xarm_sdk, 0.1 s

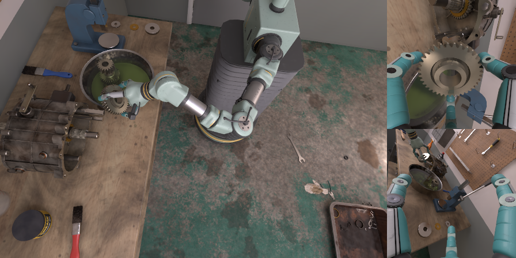R 450 -123 344, 59 81 -7, 80 -56 21, 142, tips 0 -82 147, 71 41 147, -71 41 147. L 633 487 170, 82 -4 -57, 52 44 73, 103, tips 0 59 147, 53 -31 147, -50 -31 147. Camera 384 857 839, -6 -39 -92, -99 -8 10
right.set_servo_cartesian([449.7, -123.1, 343.9, 109.1, -77.3, 125.3])
right.set_gripper_position(850)
right.move_thumb(0.0, -81.8, 146.7)
right.move_index(70.7, 40.8, 146.7)
right.move_middle(-70.7, 40.8, 146.7)
left.set_servo_cartesian([633.4, 487.1, 169.9, 127.9, 22.3, 103.9])
left.set_gripper_position(619)
left.move_thumb(0.0, 58.6, 146.8)
left.move_index(52.8, -31.2, 146.6)
left.move_middle(-50.3, -31.4, 146.5)

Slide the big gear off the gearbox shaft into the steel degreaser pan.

right.set_servo_cartesian([449.1, -123.5, 344.1, 108.8, -77.3, 125.7])
left.set_servo_cartesian([630.4, 443.5, 179.2, 139.8, 17.3, 106.4])
left.set_gripper_position(530)
left.move_thumb(0.0, 26.3, 142.5)
left.move_index(6.9, -5.3, 134.6)
left.move_middle(-8.2, -3.4, 134.5)
